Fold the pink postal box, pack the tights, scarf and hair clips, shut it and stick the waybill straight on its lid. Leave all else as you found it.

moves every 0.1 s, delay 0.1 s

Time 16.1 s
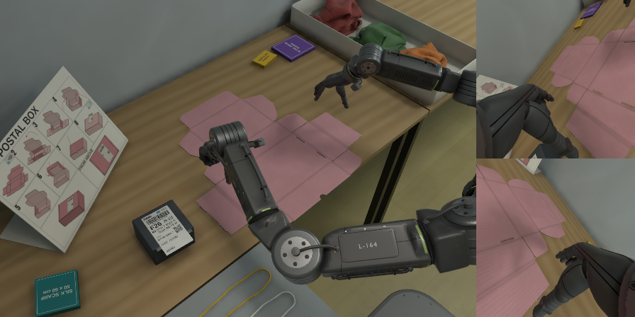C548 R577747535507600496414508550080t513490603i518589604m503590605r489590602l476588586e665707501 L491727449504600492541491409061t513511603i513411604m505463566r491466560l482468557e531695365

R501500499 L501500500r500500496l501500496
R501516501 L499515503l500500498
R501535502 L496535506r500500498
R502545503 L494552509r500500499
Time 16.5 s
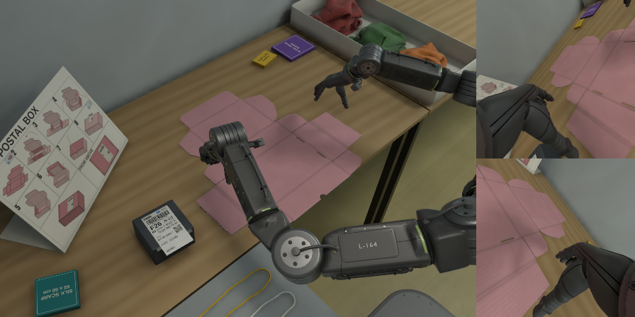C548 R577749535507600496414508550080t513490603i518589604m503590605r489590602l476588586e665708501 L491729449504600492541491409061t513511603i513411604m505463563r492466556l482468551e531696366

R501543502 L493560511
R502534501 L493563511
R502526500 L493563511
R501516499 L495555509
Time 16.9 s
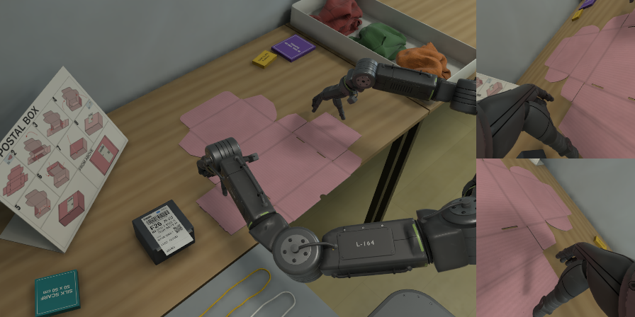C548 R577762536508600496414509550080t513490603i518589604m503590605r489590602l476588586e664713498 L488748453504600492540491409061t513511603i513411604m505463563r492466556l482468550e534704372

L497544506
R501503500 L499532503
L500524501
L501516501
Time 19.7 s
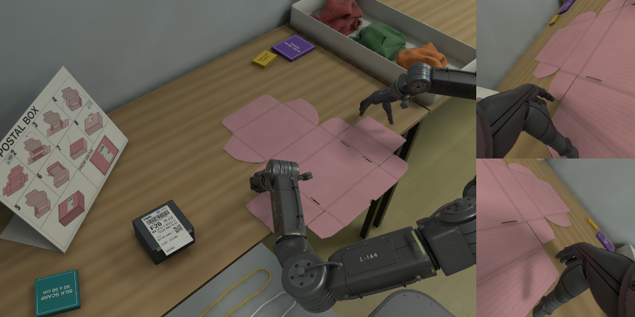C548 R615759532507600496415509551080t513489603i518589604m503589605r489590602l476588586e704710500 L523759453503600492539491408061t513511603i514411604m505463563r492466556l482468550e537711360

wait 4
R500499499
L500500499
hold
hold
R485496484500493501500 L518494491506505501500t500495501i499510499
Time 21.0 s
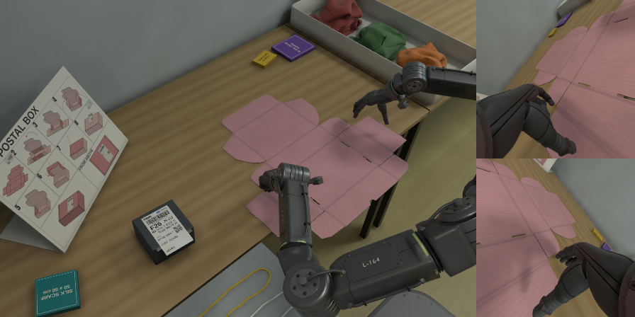C548 R606757523506600497407507537080t513489603i518589604m503590605r489590602l476588586e697712501 L533755448499600503530503405040t513499602i513430594m505463563r492466556l482468550e538709348

R454490453501475504500 L562492478514517502500t500490491i500504499
R455491455501475504500 L563497481512518501500t500496500i501505499m500500499r500500499l500500499
R457491457500474504500 L564501484511519500500t499502500i500502500
R462494461500474503500 L565505486510520499500t500498499i500501500
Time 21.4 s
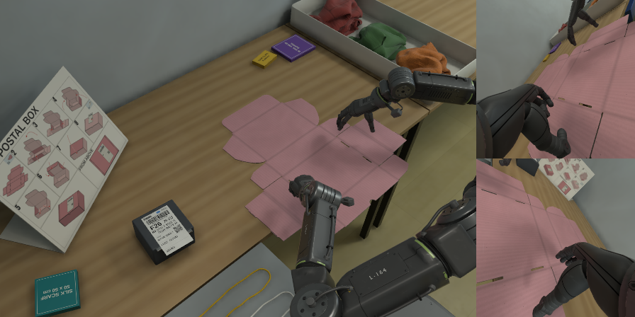C548 R591754509503600500400503509080t513489603i518589604m503590605r489590602l476588586e685715500 L552753442498598518512518402027t513489593i513435591m505463562r492466555l482468550e541706338

R466495465500474502500 L564508488509520499500t501489496i501507499m500500499r500500499l501499499
R471498469500475501500 L564510489508520499500t500500498i500499500m500500501r500500501l501500501
R474500472500475501500 L561511491507519499500t500499499i500499500m500500501r500500501l500500501
R476501474500475501500 L544508493505514499500t500503500i499496500
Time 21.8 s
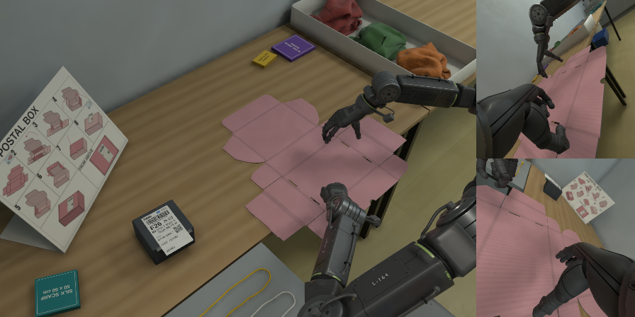C548 R579752498501600500402501480080t513489603i518589604m503590605r489590602l476588586e674715499 L573756439503596527490527404022t513485590i514437591m505463562r492467555l482467550e544710335

R477503475500475501500 L526504496i500498500
R479510478500477501500 L510501498
R482519481500480501500
R489528487500487500500 L501500500500500500500
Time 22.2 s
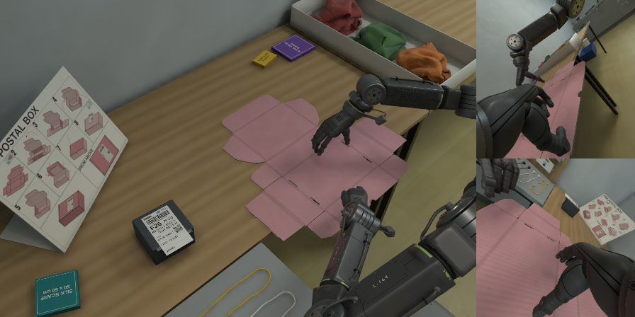C548 R571754490500600500411500455080t513489603i518589604m503590605r489590602l476588586e664715496 L581757438506595530482531407025t513486590i513434591m505463563r492467556l482467550e545712335

R495533493
R500531497
R501525500e498506494
R501516500
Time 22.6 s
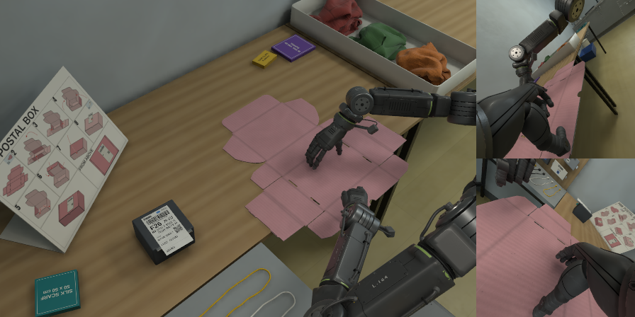C548 R569765488501600500415500447080t513489603i518589604m503590605r489590602l476588586e661718493 L581758438506595530482531407025t513486590i514434591m505463563r492467556l482467550e545712335

hold
hold
L500500500
hold
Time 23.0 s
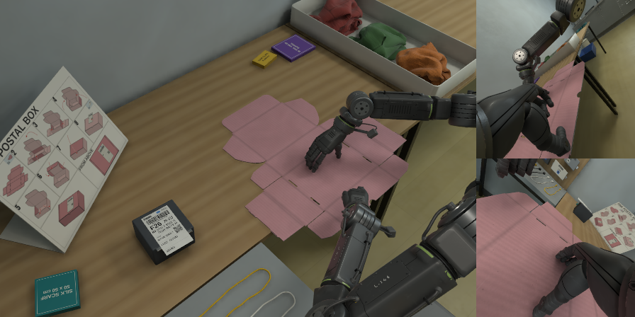C548 R569766488498600500415498447080t513489603i518589604m504590604r489590602l476588586e661718493 L581757438506595530482531407025t513486590i514434591m505463563r492467556l482467550e545712335

Rm500500502
Rm499500502 L503507500502501500500
L507522501505503499500
L508533501506504499500
Rm499500502 L506537501505503499500
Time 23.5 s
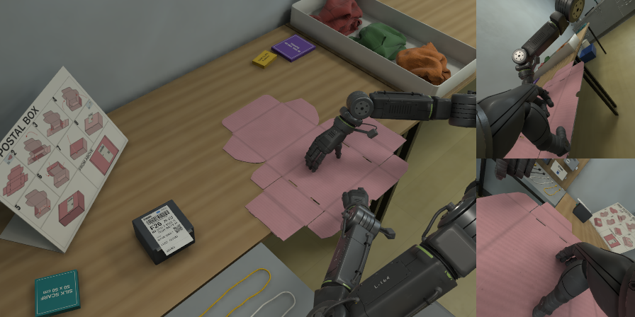C548 R569766488498600499415498447080t513489603i518589604m504590605r489590602l476588586e661718493 L583761438507594533480534408025t513486590i514434591m505463563r492467556l482467550e547714335

L500530504504502499500
L492518510503501499500
Rt500501500 L488502513503500499500
L490489511
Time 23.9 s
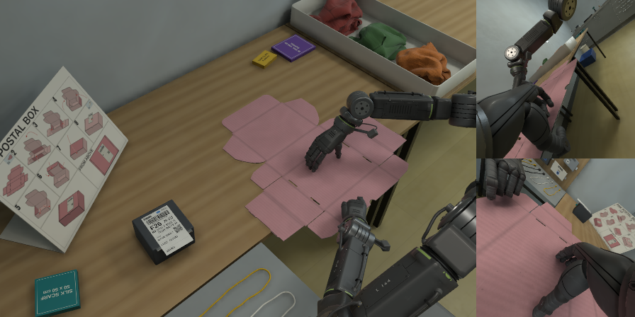C548 R569766488498600499415498447080t513489603i518589604m504589605r489590602l476588586e661718493 L582770440509592537478538410025t513486590i514434591m505463563r492467556l482467550e548718337

L493480508
L494474507
L492471509499500501500
L489470512t498499500
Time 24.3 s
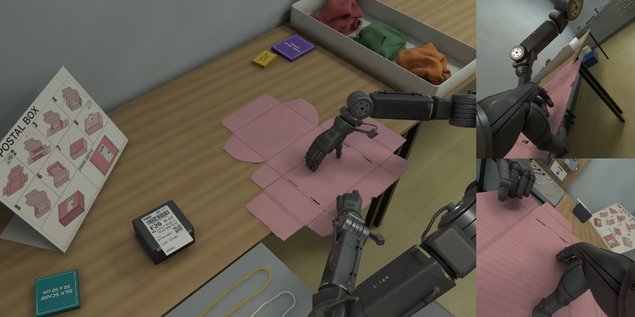C548 R569766488497600499415497447080t513489603i518589604m503590605r489590602l476588586e661718493 L580764443509592538479539410026t515488591i514434591m505463563r492467556l482467550e546715338

L486472516498500501500
R502509499 L483474521497500501500t497498499
L480478525497501501500t497497498
L477483528497501501500t496496498
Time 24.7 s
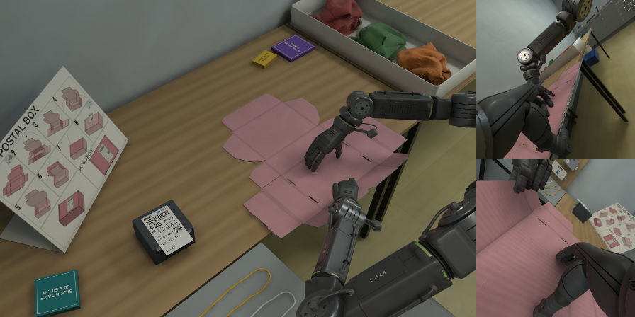C548 R569766488498600500415498448080t512490603i518589604m501591605r489590602l476588586e661718493 L575756448508593536479537409028t516489591i514434591m505463563r492467556l482467550e541711343

Rt501501500 L476489530497501501500
Rt501502500m502499502 L474496530497500501500
L475504530496500501500t497497499
Rt501502500m503498501 L476511528495500501500
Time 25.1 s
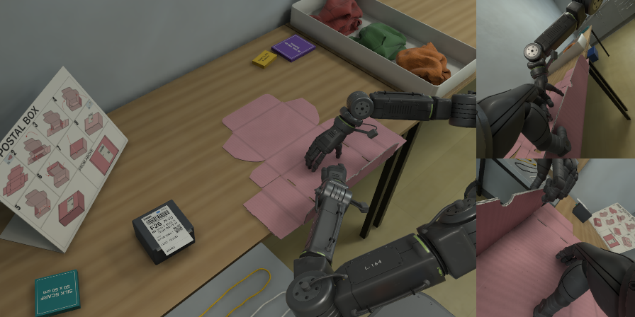C548 R569766488497600500415498448080t512491603i518589604m502591605r489590602l476588586e662718493 L568753456508594533478534408025t514487590i514434591m505463563r492467556l482467550e537708352

Rt501502500m503498501 L480516524494500501500e495499529
Rt501503500m503497501 L483519520493500502500t497499500e496499527
Rt501503501m503497502 L487517515494500502500
Rm504496502 L492512509496500502500
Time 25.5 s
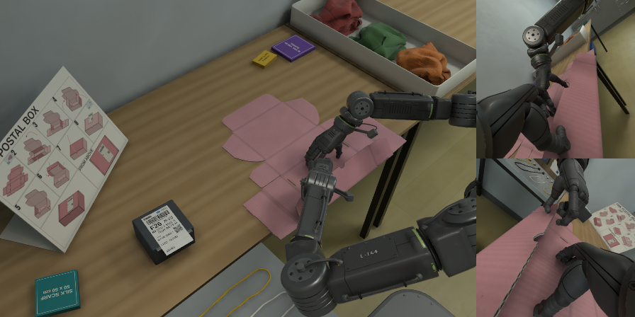C548 R569766488498600500415498448080t513492603i518589604m502592605r489590602l476588586e662718493 L561758464507596526478527406024t514486590i514434591m505463563r492467556l482467550e536708360

L499503499499500501500
Rm505495502 L509492485502500500500t494500500
L516488469504500499500t493500500
L520490455505500499500
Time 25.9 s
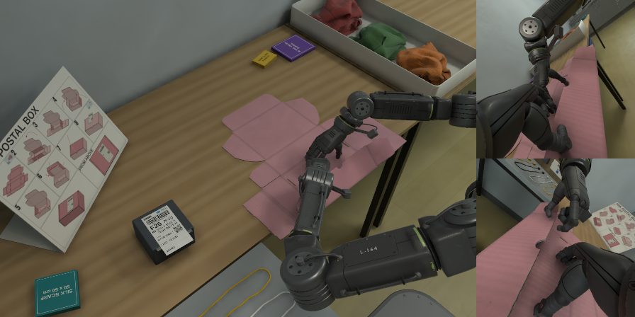C548 R569766488498600500415498448080t514492603i518589604m503591605r489590602l476588586e661718493 L562757462506597525478526406023t513485590i514434591m505463563r492467556l482467550e536707357

Rm503495502 L521498447t497502500
Rt499502500m503494502 L520508444t499502501
L516511453
L511509469t503501501
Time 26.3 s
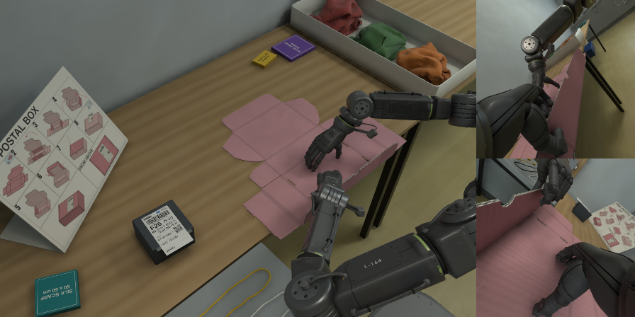C548 R569766488498600500415498448080t514492603i518589604m503591605r489590602l476588586e662718493 L568757446506596529478529407025t510487590i514434591m505463563r492467556l482467550e539705341

Lt503500500
Rt499502500m504493501
hold
hold
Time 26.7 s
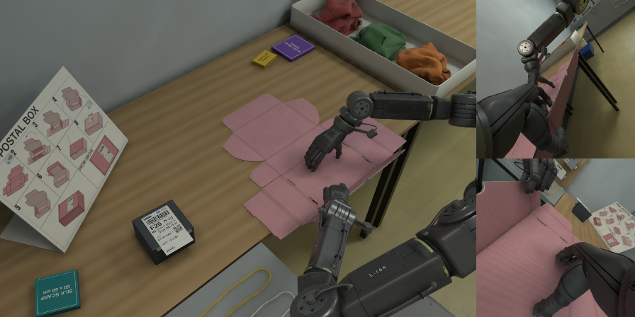C548 R569766488498600500415498448080t514492603i518589604m503591605r489590602l476588586e661718493 L570758441506596529478529407025t513487591i514434591m505463563r492467556l482467550e539704339

Rm504492502
Lm501500499
hold
Rt498502501m504492503
Lm500501500
Rm504491503
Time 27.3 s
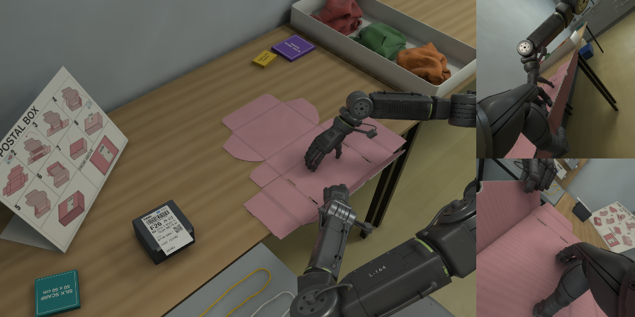C548 R569766488498600500415498448080t513492603i518589604m503591605r489590602l476588586e661718493 L570758441507596529478529407025t513487590i514434591m506463562r492467556l482467550e539704339

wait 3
Lm499500500
hold
Rm504491502
hold
hold
L490502494500502500500
L480504488500505500500
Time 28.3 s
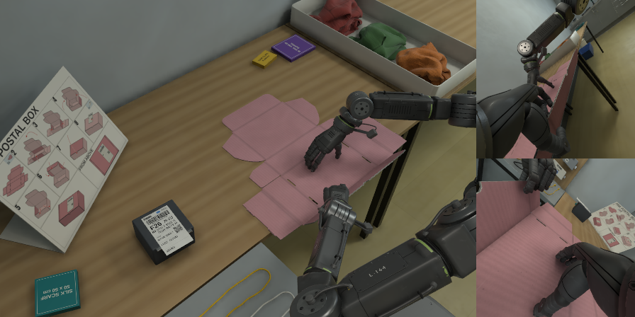C548 R569766488498600500414498448080t513492603i518589604m503590605r489590602l476588586e662718493 L570758441507596529478529407025t513487590i514434591m505464562r492467556l482467550e539703338

L471505483500506500500
L468504483500506500500
Rm504491502 L469499493
L472492506
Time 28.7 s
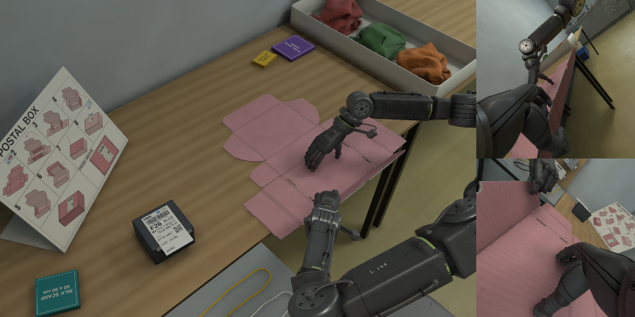C548 R569766488498600500414498448080t513492603i518589604m503590605r489590602l476588586e662718493 L561760436509596528472529409025t513487590i514434591m505464562r492467556l482467550e537694336

Rm504490502 L477487517
L483484524
L488484528
L494485531
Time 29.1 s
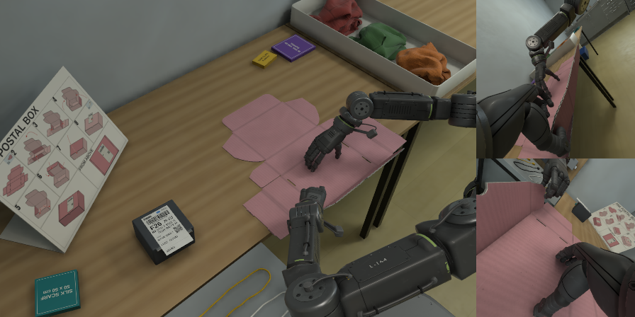C548 R569766488498600500414498448080t513492603i518589604m503590605r489590602l476588586e662718493 L554756441509596528471529409025t513487591i514434591m505464562r492467556l482467550e535693341

Rt499502500 L501486532
L508488532
L515490531
L521493528
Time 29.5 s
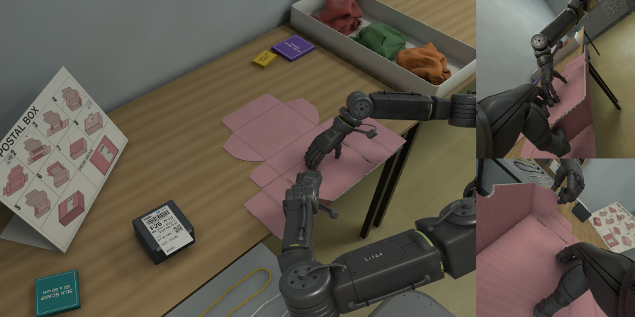C548 R569766488498600500415498448080t513492603i518589604m503590605r489590602l476588586e662718493 L554752451509596528471529409025t513487591i514434591m505464562r492467556l482467550e533696349

L526496524e498510525
L531499520
L534502514
L535506509
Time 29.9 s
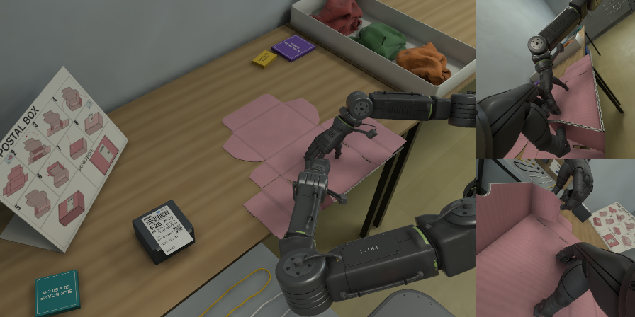C548 R569766488498600500415498448080t513492603i518589604m503590605r489590602l476588586e662718493 L562751458509596528471529409025t513487591i514434591m505464562r492467556l482467550e533700356

L533508504
L530510500t501499499
L525511496t501499500
L519508495t502500500
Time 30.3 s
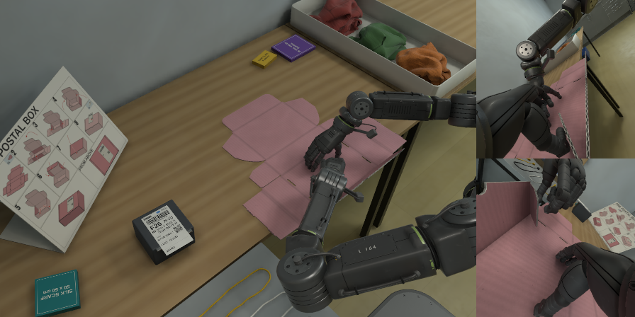C548 R569766488498600500415498448080t513492603i518589604m503590605r489590602l476588586e662718493 L572754460509596528471529409025t513486590i514434591m505464562r492467556l482467550e535706358

Rt500502500 L500496498t502500500
L482481502
L468469501t501500500
L462463497t501500500
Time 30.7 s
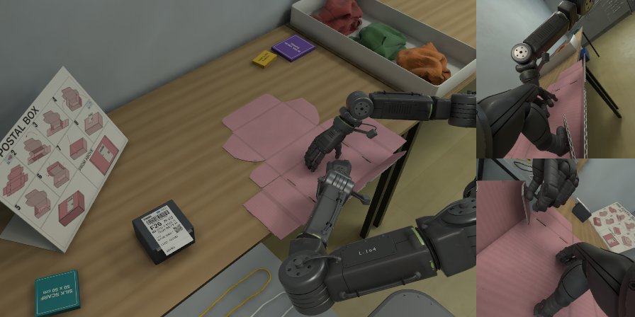C548 R569766488498600500415498448080t513492603i518589604m503590605r489590602l476588586e662718493 L571752459509596528471529409024t514486590i514434591m505464562r492467556l482467550e534703357

Rm504490503 L460463492t499500500
L458465488500499500500
L455474486500497500500
Rm504489502 L454483485500496500500
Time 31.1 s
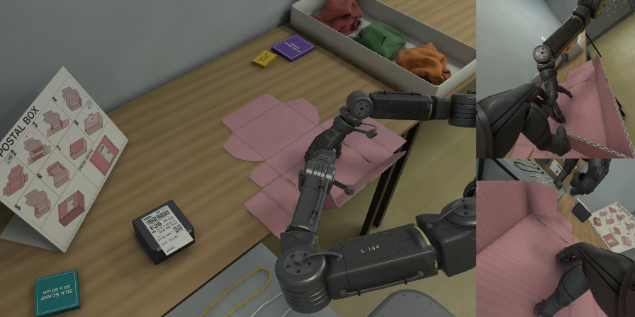C548 R569766488497600499415498448080t513493603i518589604m503590606r489590602l476588586e662719493 L558740457508596528472529409024t514486590i514434591m505464562r492467556l482467550e532693351

L465492489
hold
hold
hold
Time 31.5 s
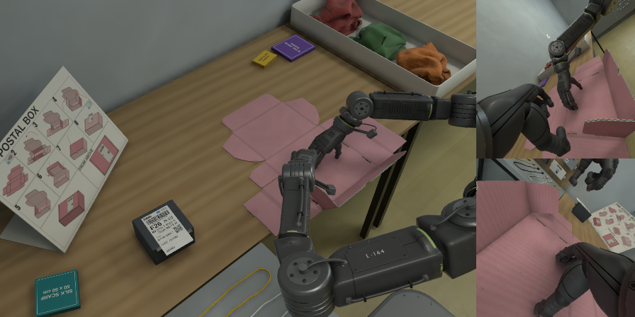C548 R568766488497600500415497448080t513493603i518589604m504590605r489590602l476588586e662719493 L547738453508596528475529408024t513486590i514434591m505464562r492467556l482467550e532690347

L501500500500500500500
hold
hold
Rt501501501
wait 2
Rm503490502 L501500501
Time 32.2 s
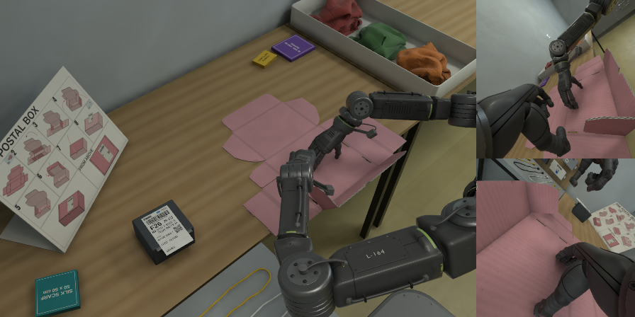C548 R568766488498600500415498448080t513493603i518589604m504589605r489590602l476588586e661718493 L547738453508596528475529408024t513486590i514434591m505464562r492467556l482467550e532690347

hold
hold
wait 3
R505495496500506497500 L483503509499499500500
R506485493500512497500m503491501 L465507517498499501500
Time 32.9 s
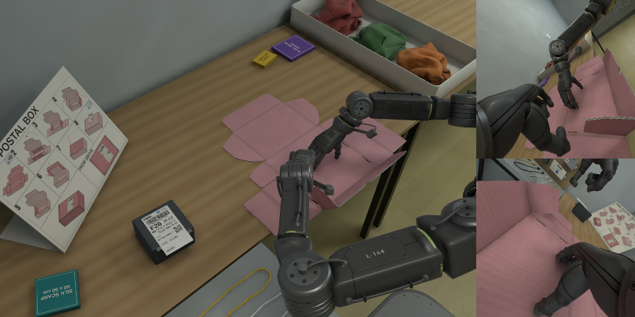C548 R569766487498600500414498449080t513493604i518589604m504588606r489590602l476588586e662719493 L546738454508596528475529408024t513486590i514434591m505464562r492467556l482467550e532690348

R509483490500518498500t500499500 L451510523497498501500
R511486487501521499500t499497500m499502499 L447511525497498501500e497509532
R513493484500522499500t499496500i500501500m498507499 L447514526497498501500e498510538
R514497484500522500500m498508499 L449518528497498502500
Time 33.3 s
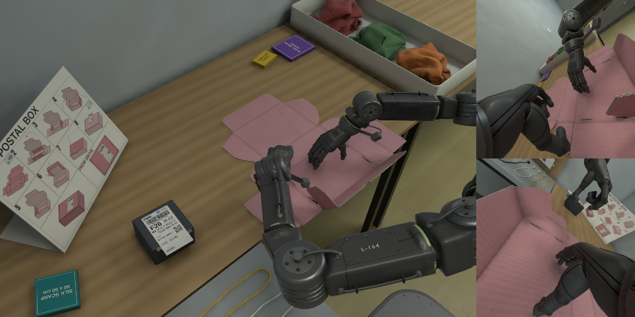C548 R572761484500600500405500469080t513490603i518589604m505584606r489590602l476588586e668719495 L530742462507597525476526406024t513486590i514434591m505464562r492467556l482467550e531694357

R515499484500522500500m498505499 L453525531497498502500
R514500484500522500500 L459531533
R514501484500522500500 L466538533497499502500
R514503485500521500500 L473542530
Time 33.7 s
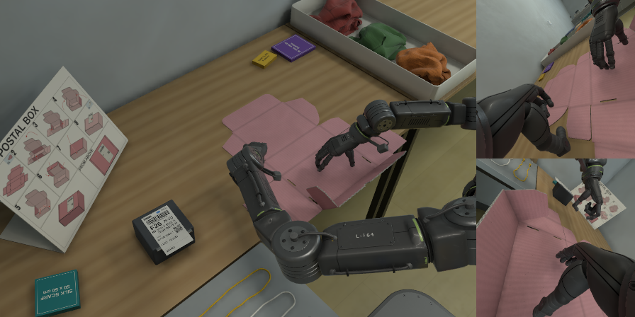C548 R576761479500600500400500493080t512489603i518590604m503589605r489590602l476588586e673723493 L515751472507597522477523405024t513486590i514434591m505464562r492467556l482467550e533700374

R511510489500516500500 L484547522497499502500
R507517492500510501500 L493547513
R504516495504504504500 L499536506498499502500
R503509496508501507500 L501520502
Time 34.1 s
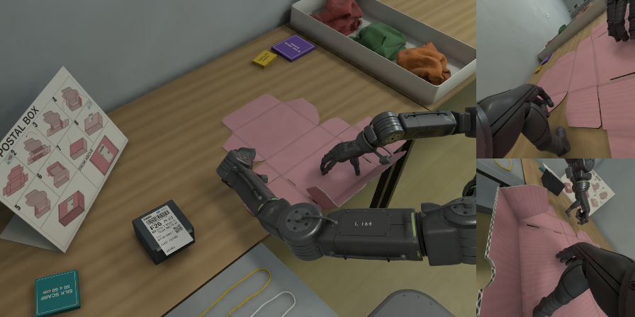C548 R578766476499600501400499508080t512489603i518590604m503589605r489590602l476588586e676727490 L511766478506598519477520405024t513486590i514434591m505464562r492467556l482467550e538707387

R504501496512500510500
R504499496512500511500
R503499497509500508500
hold
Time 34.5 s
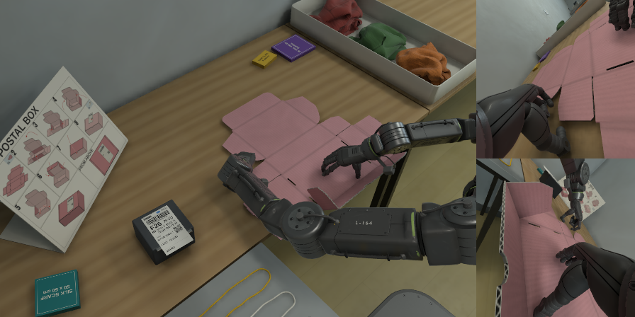C548 R579765475489599513401488507080t511489603i518590604m503589605r489590602l476588586e679730488 L511768478505598519477519405024t513486590i514434591m505464562r492467556l482467550e539708388

Rt502500500
hold
Rt502501500
hold
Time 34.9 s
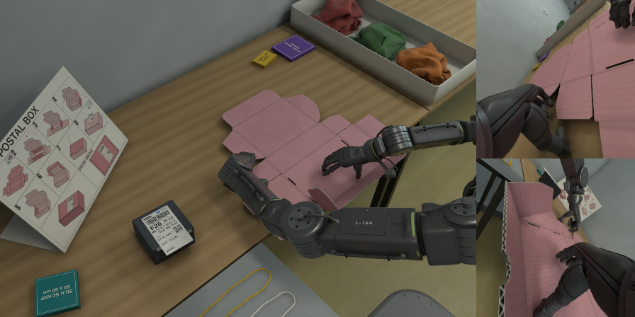C548 R579765475488598515401487507080t512489603i518590604m503589605r489590602l476588586e680730487 L511768478504598519477519404024t513486590i514434591m505464562r492467556l482467550e539708388

hold
Rt503501501
L501498499
Rt503502500
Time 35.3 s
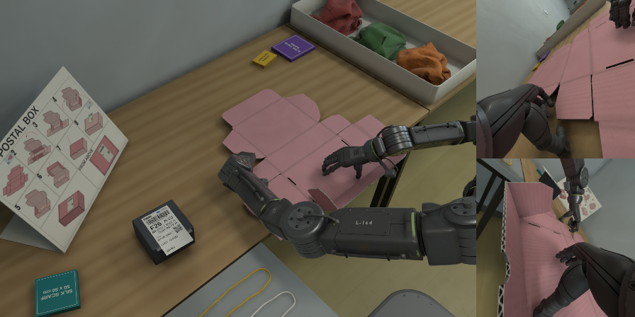C548 R579765475488598515401487507080t512489603i518590604m503589605r489590602l476588586e680730487 L511768478504598519477519404024t513486590i514434591m505464562r492467556l482467550e539708388

hold
Rt503502500
hold
Rt503504501
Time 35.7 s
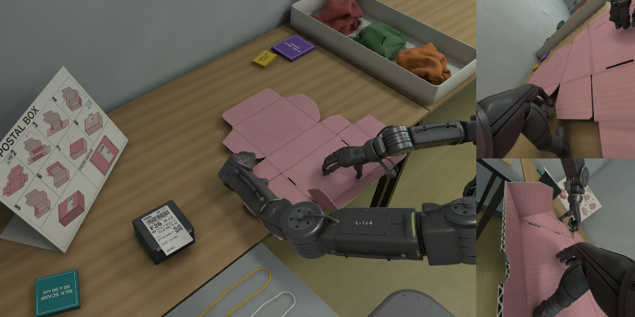C548 R579765475488598515401487507080t512489602i518590604m503589605r489590602l476588586e680730487 L511767478504598519477519404024t513486590i514434591m505464562r492467556l482467550e539707388

Rt503505501
Rt503505501
Rt503505501
Rt502504501 L504499502
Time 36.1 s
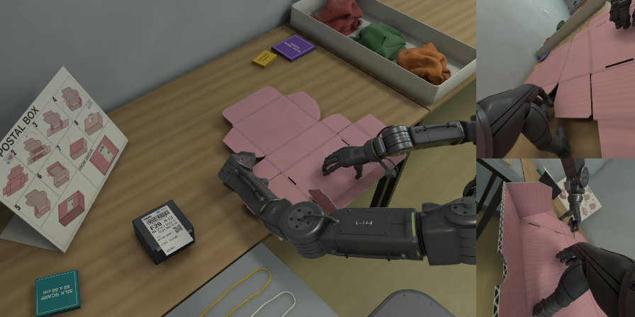C548 R579765475488598515401487507080t514492603i518590604m503589605r489590602l476588586e680730487 L511767478504598519477519404024t513486590i514434591m505464562r492467556l482467550e539707388

Rt502503501 L511499508
R500502501498500499500t501502500 L514498511
R499503502493500495500 L513496509502500500500e499499504
R499504503488500491500 L510491506504500499500e497496498
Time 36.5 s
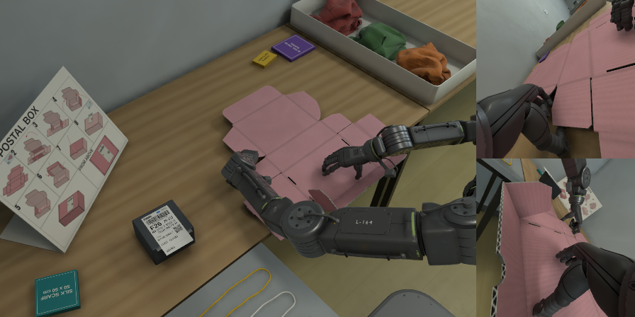C548 R579766475490599513401489507080t514492603i518590604m503589605r489590602l476588586e679730488 L514767480504598519477519405024t513486590i514434591m505464562r492467556l482467550e539707389

R498504503486500488500 L509483503506500498500e495496490
R498504502487500489500 L512477503507501498500
R499504501m500500501e490492506 L516472505508502498500
Rt500500501e495495504 L520472507508503498500
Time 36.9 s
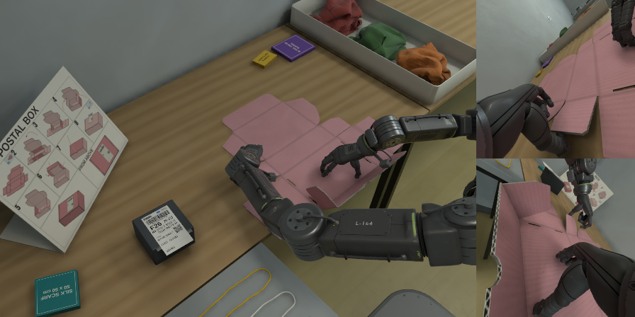C548 R578766476500600499400500508080t515493603i518590604m503589604r489590602l476588586e675727490 L517761482506596526477527406025t513487590i514434591m505464562r492467556l482467550e537706385

Rt498497501 L524474510508504498500t501501500
Rt498497500 L527479513506504498500
Rt499498500 L530484516504505498500
R501505500499499497500m501501502 L532489518502505499500
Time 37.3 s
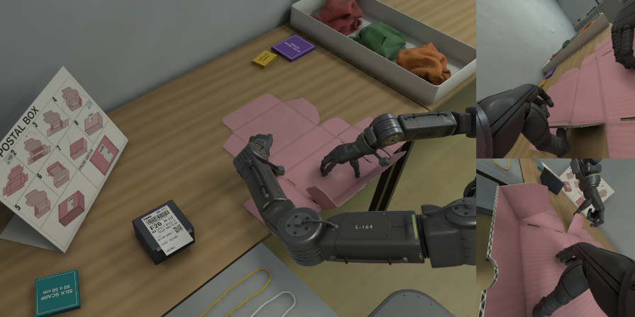C548 R578766476500600498400500508080t513490603i518590604m503589604r489590602l476588586e675726491 L525754486509594532474534410026t513488590i514434591m505464562r492467556l482467550e537705383

Rm501502502 L533495520501505499500
L532502520499504500500t501499500
L531510521497503501500
L528516519495502502500e508498525
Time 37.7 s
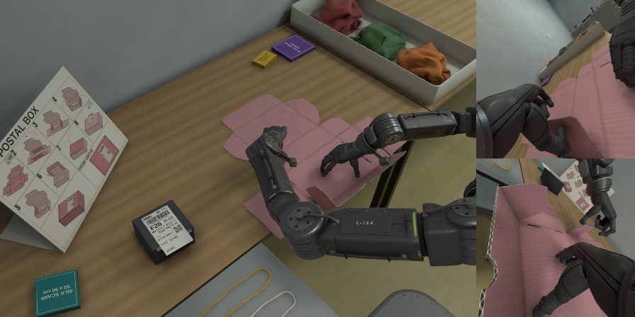C548 R579765476500600498400500508080t513490603i518590604m503589606r489590602l476588586e675726491 L536753492511594531469533411025t514487590i514434591m505464562r492467556l482467550e538706388

L524522518492501503500
Rm501503501 L519526515489500504500
L514527512486500505500
L509523508487500505500
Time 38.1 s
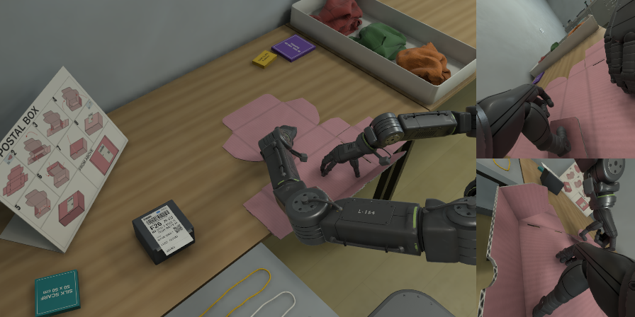C548 R579765476500600498400500508080t513490603i518590604m504589606r489590602l476588586e675726491 L543761497508598521467522408025t514487590i514434591m505464562r492467556l482467550e542705398

L505514505
Rm500503500 L498498498497500502500
L488478489503499499500t499500500
L479462480506499498500
